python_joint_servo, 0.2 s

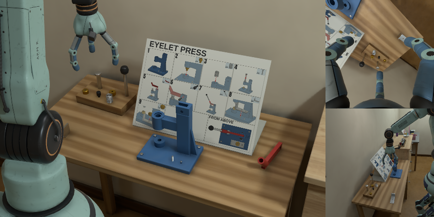R joints -5 3 112 -1 58 -85, 389 32 1082, -1 0 -100, 0 100 0, 112, tips 0 -66 147, 54 32 147, -54 32 147. Torso joints 279. Base. Camera -676 -530 1748, 77 26 -59, 29 -96 -4
arm.servo_j([-0.086, 0.047, 1.954, -0.017, 1.014, -1.476])
arm.gripper.move(0.112)
arm.move_thumb(0.000, -0.066, 0.147)
arm.move_index(0.054, 0.032, 0.147)
arm.move_middle(-0.054, 0.032, 0.147)
torso.move(0.279)
base.move(0.000, 0.000, 0.000)

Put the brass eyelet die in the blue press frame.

arm.servo_j([-0.146, 0.164, 1.885, -0.024, 0.960, -1.413])
arm.gripper.move(0.095)
arm.move_thumb(0.000, -0.059, 0.147)
arm.move_index(0.044, 0.026, 0.147)
arm.move_middle(-0.044, 0.026, 0.147)
